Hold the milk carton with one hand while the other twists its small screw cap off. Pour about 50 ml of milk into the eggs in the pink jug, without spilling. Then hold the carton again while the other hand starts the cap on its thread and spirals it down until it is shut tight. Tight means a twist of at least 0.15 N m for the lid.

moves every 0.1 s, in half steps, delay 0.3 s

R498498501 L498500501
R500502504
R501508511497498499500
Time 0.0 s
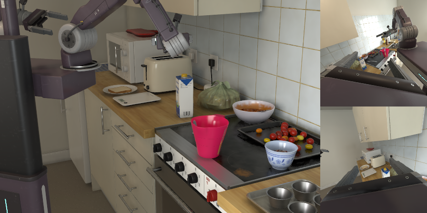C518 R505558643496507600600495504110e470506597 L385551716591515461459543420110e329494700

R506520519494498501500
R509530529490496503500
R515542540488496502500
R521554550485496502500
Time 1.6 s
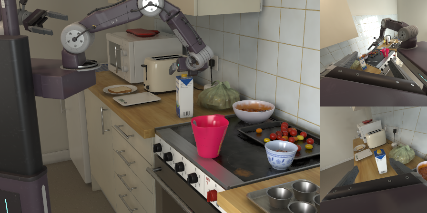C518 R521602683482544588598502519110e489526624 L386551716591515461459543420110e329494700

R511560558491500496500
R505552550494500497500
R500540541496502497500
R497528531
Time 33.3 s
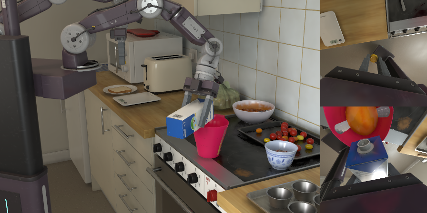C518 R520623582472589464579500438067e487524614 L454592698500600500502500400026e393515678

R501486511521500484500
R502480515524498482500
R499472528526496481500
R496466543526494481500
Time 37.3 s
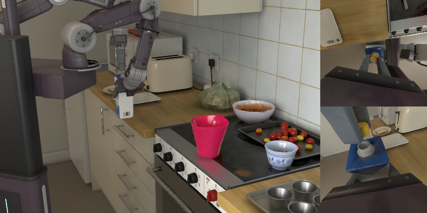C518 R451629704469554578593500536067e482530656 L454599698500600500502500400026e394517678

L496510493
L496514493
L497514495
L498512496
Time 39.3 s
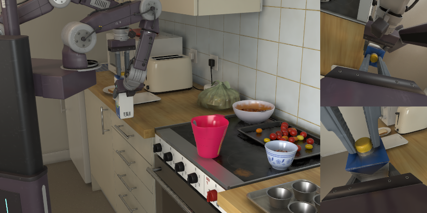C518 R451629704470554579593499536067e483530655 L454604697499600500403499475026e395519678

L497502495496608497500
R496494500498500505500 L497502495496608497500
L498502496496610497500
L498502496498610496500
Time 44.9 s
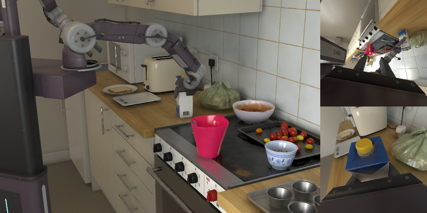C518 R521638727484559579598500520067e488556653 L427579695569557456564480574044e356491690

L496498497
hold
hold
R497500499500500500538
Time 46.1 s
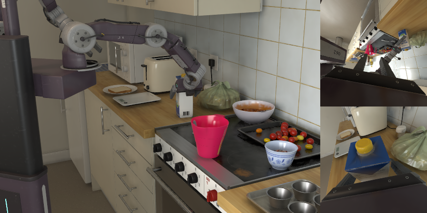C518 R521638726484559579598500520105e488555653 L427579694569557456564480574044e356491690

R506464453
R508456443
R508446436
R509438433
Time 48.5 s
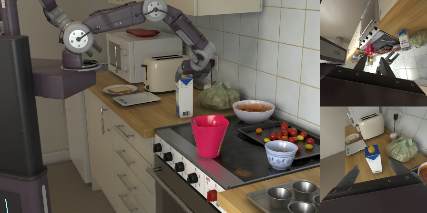C518 R526611699484559579598500520105e489530636 L427579694569557456564480574044e356491690

hold
hold
hold
hold
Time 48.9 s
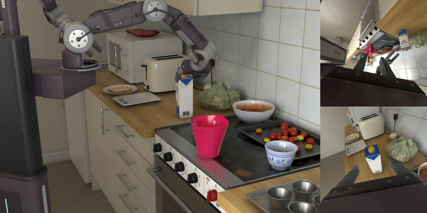C518 R526611699484559579598500520105e489530636 L427579694569557456564480574044e356491690

done
